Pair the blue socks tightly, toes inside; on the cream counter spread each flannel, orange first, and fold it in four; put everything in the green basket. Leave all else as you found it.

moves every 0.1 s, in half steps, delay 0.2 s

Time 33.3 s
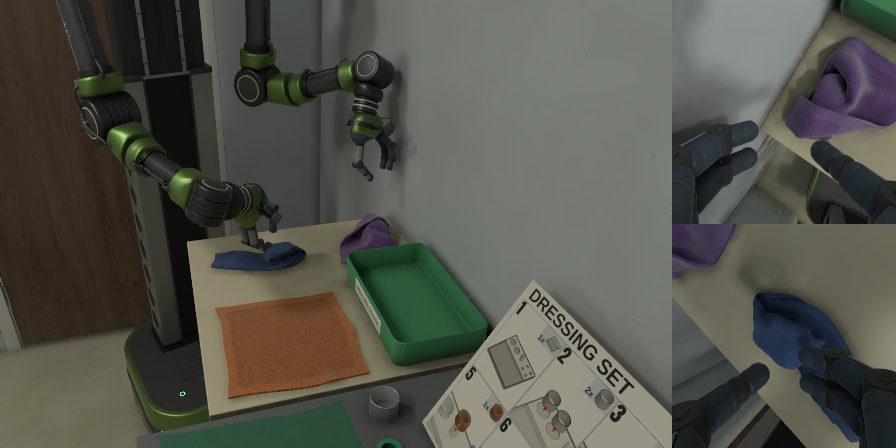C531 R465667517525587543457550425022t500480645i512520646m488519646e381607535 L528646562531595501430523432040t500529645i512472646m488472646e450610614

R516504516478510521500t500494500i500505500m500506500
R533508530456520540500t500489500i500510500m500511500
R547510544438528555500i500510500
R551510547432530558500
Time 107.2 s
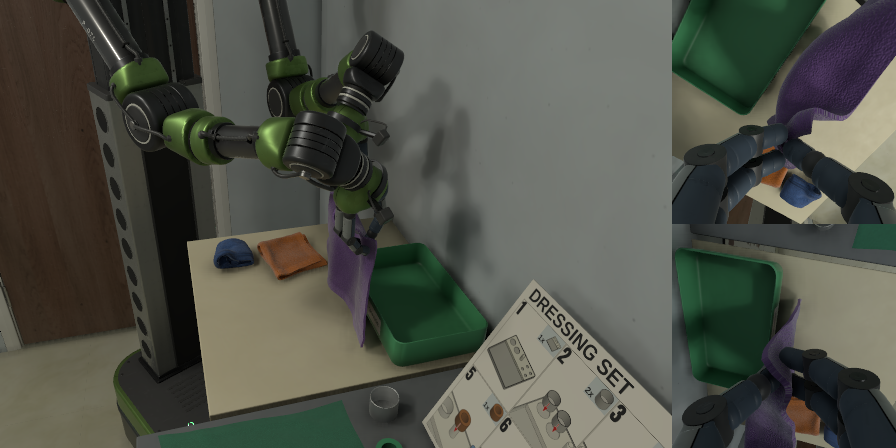C531 R517624446505599514421512439000t500495646i512505647m488505647e433580479 L508620487500600500432500426000t500508645i512494646m488495646e477604564

L501500503
hold
R496498499500500500500
hold
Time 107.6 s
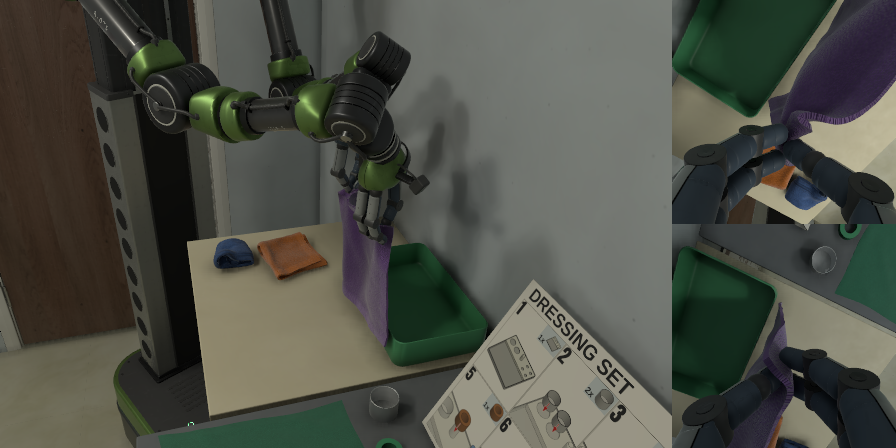C531 R521620445500600500433500426000t500495646i512505647m488505647e437577479 L510620488500600500432500426000t500508645i512494646m488495646e477604564

hold
hold
hold
hold
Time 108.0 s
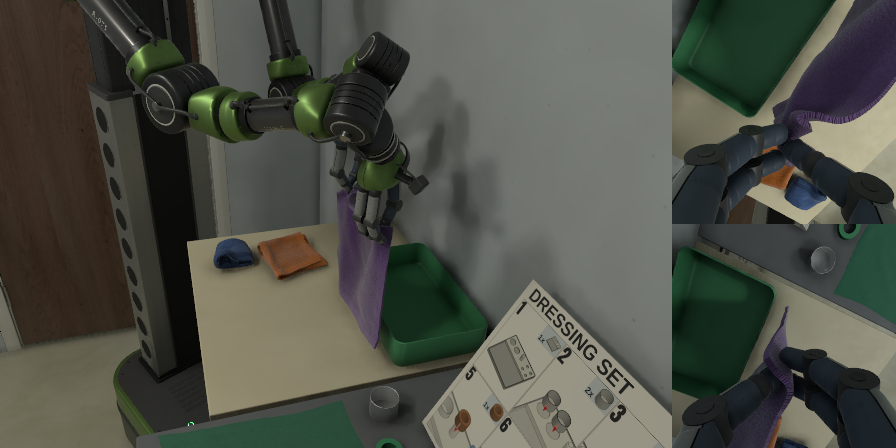C531 R521620445500600500433500426000t500495646i512505647m488505647e437577479 L510620488500600500432500426000t500508645i512494646m488495646e477604564

hold
hold
hold
hold
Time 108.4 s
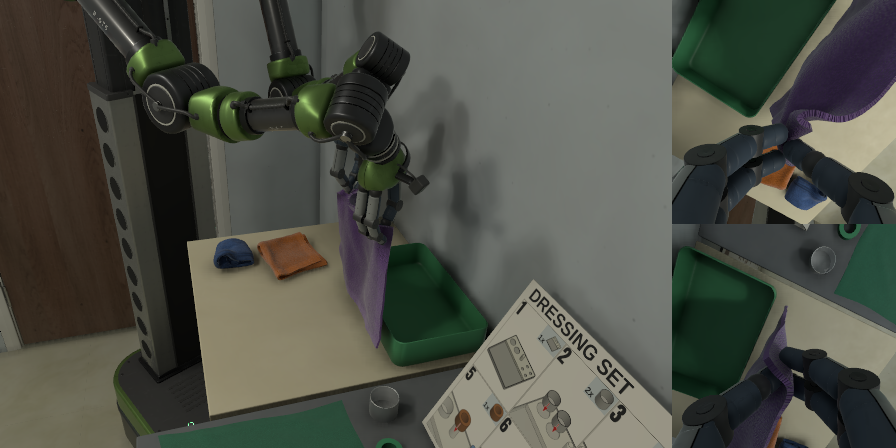C531 R521620445500600500433500426000t500495646i512505647m488505647e437577479 L510620488500600500432500426000t500508645i512494646m488495646e477604564

hold
hold
hold
hold
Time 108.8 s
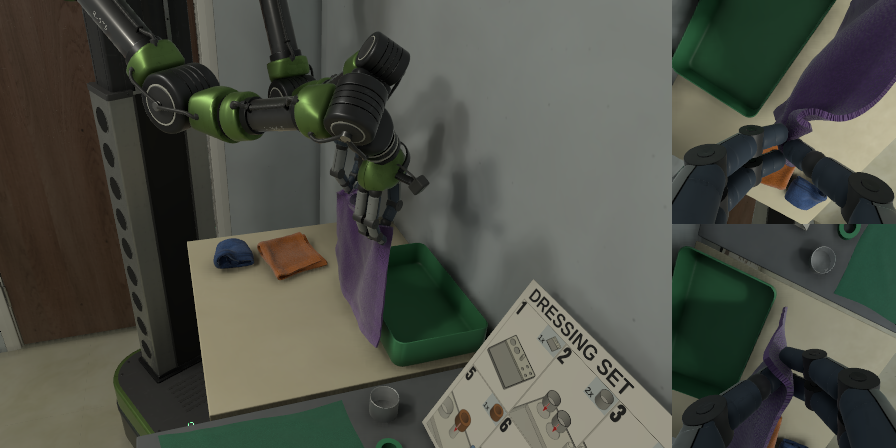C531 R521620445500600500433500426000t500495646i512505647m488505647e437577479 L510620488500600500432500426000t500508645i512494646m488495646e477604564

hold
hold
R497498501
hold
